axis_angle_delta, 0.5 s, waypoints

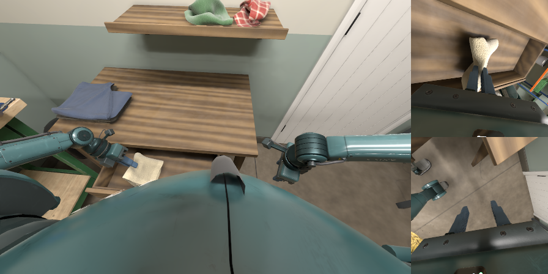R 346 -230 820, 17 -6 -98, 93 -31 18, 50. L 342 331 754, 0 -51 -86, 1 -86 51, 8. Base. Head 6 54. Camera 102 7 1330, 58 6 -81, 10 -100 0

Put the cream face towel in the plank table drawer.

left position: -0.1 4.8 -3.6; rotation: 1.00 -0.06 0.03 5.0; gripper: 0.6
